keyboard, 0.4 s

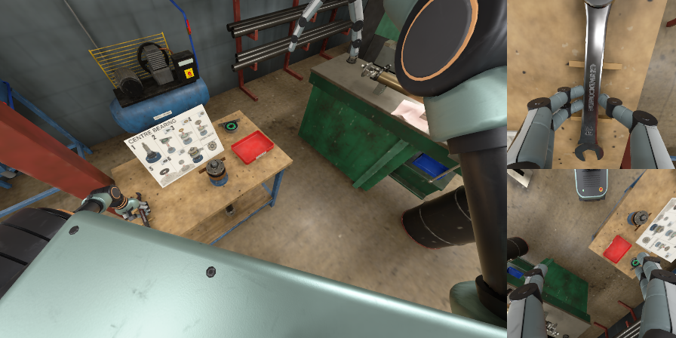R 169 183 473, 0 100 0, -97 0 24, 126, tips 0 -75 146, 12 74 147, -12 74 147. L -559 837 272, 3 100 2, -80 4 -60, 19, tips 0 18 144, 12 -18 146, -12 -18 146. Base. Camera 857, 0 84 54, 100 0 0

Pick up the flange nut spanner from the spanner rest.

L> r2 s1 x15
